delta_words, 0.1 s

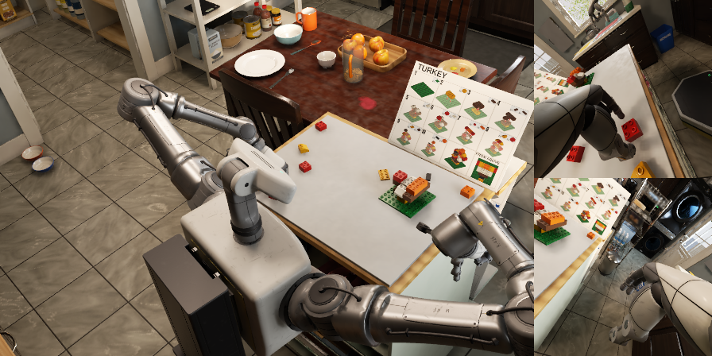R 373 1135 867, 0 100 0, 80 0 60, 74, tips 11 6 134, 25 96 135, 7 96 135, -11 43 71. L -117 1248 1323, 0 100 0, -85 0 52, 34, tips 13 -15 134, 16 -84 136, 7 -47 80, -11 -43 71. Base. Camera 1291, -8 67 74, 99 11 0

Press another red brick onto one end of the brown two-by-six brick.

R right 0 tipaway 0 open 1t500500500i500500500m500499500r500500500 L down 9 tipaway 0 close 11t501493500i500511500m501500500r500500500 B500500500
